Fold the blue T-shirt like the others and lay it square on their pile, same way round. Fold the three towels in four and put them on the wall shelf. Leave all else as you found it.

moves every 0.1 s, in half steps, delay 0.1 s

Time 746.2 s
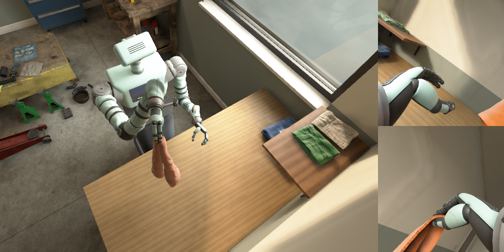C561 R476664329503564424502424436000t512530606i519540605m504541606e431712363 L519762372463514408407500537044t513489604i518432605m503432605e495803476

R495500503496514489500
R495496505495514487500
R495498505497514486500
R497498505497514486500
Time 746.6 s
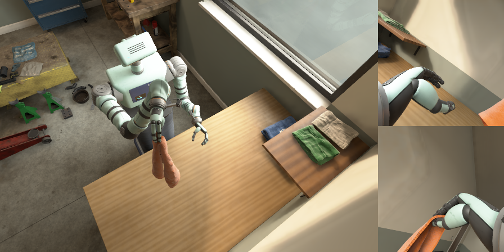C561 R475664329501562422487423438000t512530606i519540605m504541606e434713365 L519762372463514408407500537044t513489604i518432605m503432605e495804476

R496500503497514486500
R495500505497514486500
R495498505500514488500
R495498503500514488500
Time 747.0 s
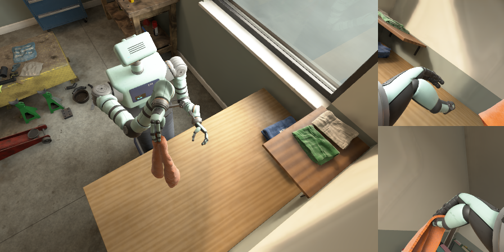C561 R475665330499561421473424441000t512530606i519540605m504541606e437714367 L519762372463514408407500537044t513489604i518432605m503432605e495803476

R496500503497514486500
R495500503497514486500
R495498505497514486500
R495498505497514486500
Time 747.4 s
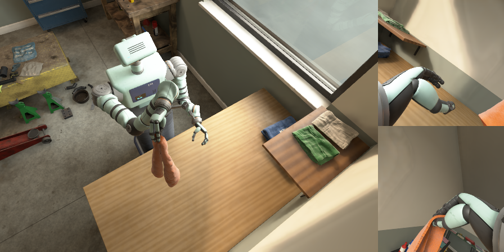C561 R474665330496560420459426446000t512530606i519540605m504541606e439714370 L519762372463514408407500537044t513489604i518432605m503432605e495803476

R496500503498514488500
R496500503498514488500
R495498503497514486500
R495498503497514486500
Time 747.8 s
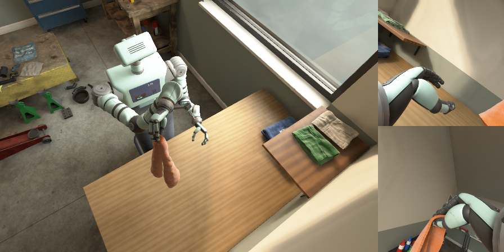C561 R474666331494559420446430453000t512530606i519540605m504541606e442714373 L519762372463514408407500537044t513489604i518432605m503432605e495803476

R495498503497514486500
R495500505499514486500
R495500503500514488500
R495500503498514488500
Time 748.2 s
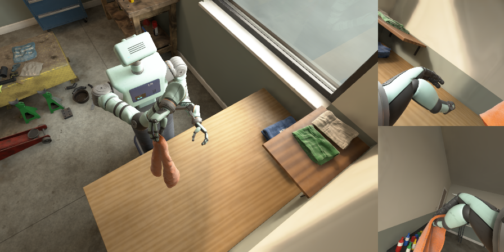C561 R474666331491559420435436460000t512530606i519540605m504541606e445713376 L519762372463514408407500537044t513489604i518432605m503432605e495803476

R495498503497514486500
R495498503497514486500e504484509
R495500503498514488500
R495498503498514488500
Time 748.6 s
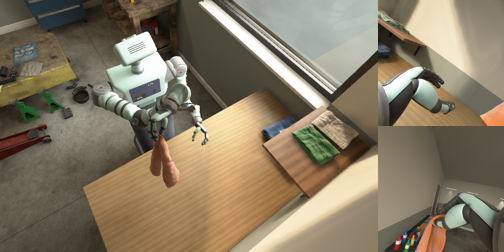C561 R473667331488558420425442469000t512530606i519540605m504541606e447711380 L519762373463514408407500537044t513489604i518432605m503432605e495803476

R495498503499512486500e505484513
R496500503500512488500
R496498503498508492500
hold
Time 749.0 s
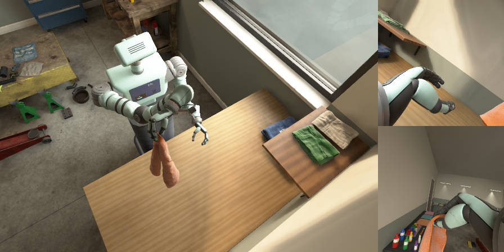C561 R473667332486559420417448477000t512530606i519540605m504541606e448707383 L519762373463514408407500537044t513489604i518432605m503432605e495804476

hold
hold
hold
hold
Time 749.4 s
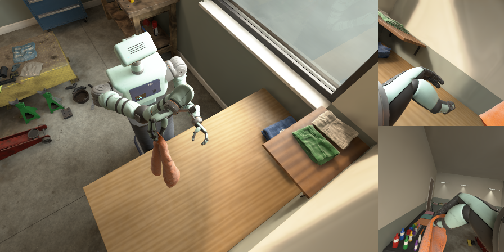C561 R473667332486559420417449477000t512530606i519540605m504541606e448707383 L519762373463514408407500537044t513489604i518432605m503432605e495804476

hold
hold
hold
hold
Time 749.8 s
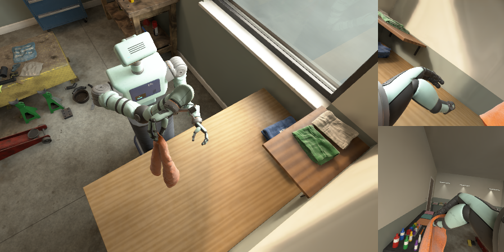C561 R473667332486559420417449477000t512530606i519540605m504541606e448707383 L519762373463514408407500537044t513489604i518432605m503432605e495804476

hold
R492496502
hold
R494498501
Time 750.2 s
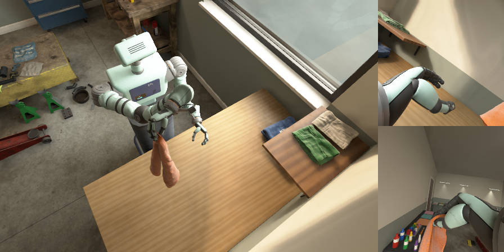C561 R473667332486559420417449477000t512530606i519540605m504541606e448707383 L519762373463514408407500537044t513489604i518432605m503432605e495804476

hold
hold
hold
hold
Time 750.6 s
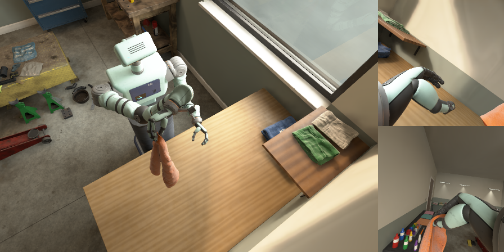C561 R472667332486559420417449477000t512530606i519540605m504541606e448708383 L519762372463514408407500537044t513489604i518432605m503432605e495804476

hold
hold
hold
hold
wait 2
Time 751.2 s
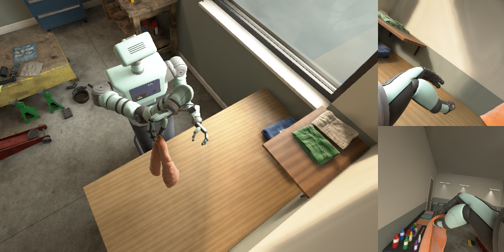C561 R473667332486559420417449477000t512530606i519540605m504541606e448708383 L519762372463514408407500537044t513489604i518432605m503432605e495804476

hold
hold
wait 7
R496498503506494509500
R496498503512490518500
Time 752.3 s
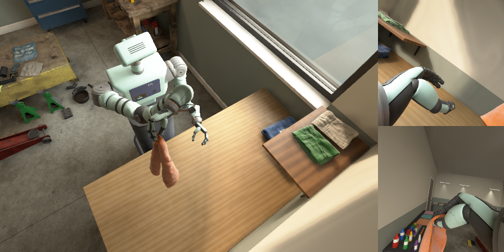C561 R473667332486559421418448476000t512530606i519540605m504541606e448708383 L519762373463514408407500537044t513489604i518432605m503432605e495804476

R498498500513488522500
R498498500513488522500
R496498503513488522500
R498496502513488522500
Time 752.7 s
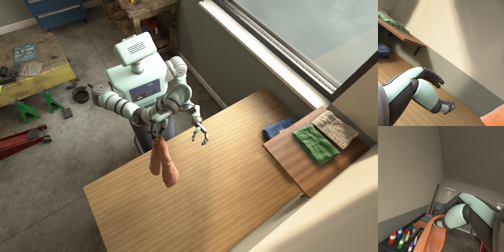C561 R473667332482564425430439464000t512530606i519540605m504541606e447708381 L519762372463514408407500537044t513489604i518432605m503432605e495804476

R498498502512488520500
R499498504512486520500e499504496
R498498502515488521500
R498498502515488521500
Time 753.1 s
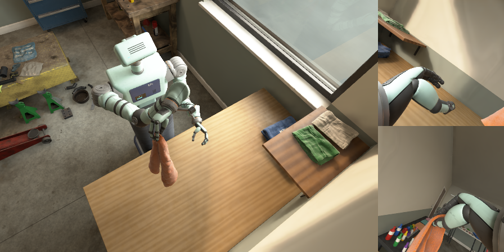C561 R473668332479568430445433451000t512530606i519540605m504541606e446709379 L519762373463514408407500537044t513489604i518432605m503432605e496804476

R496496503512488520500e500502500
R496498503512488520500
R498498502513488522500
R498500502513488522500
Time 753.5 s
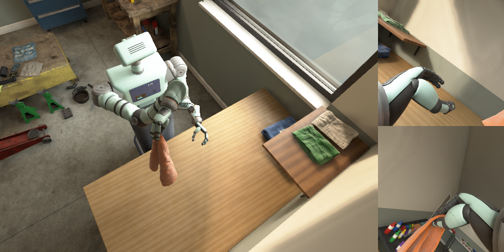C561 R473668333473572435461431439000t512530606i519540605m504541606e446709379 L519762373463514408407500537044t513489604i518432605m503432605e495803476

R498498502513488522500
R500498502513486522500
R500498502512486520500
R498500502512488520500
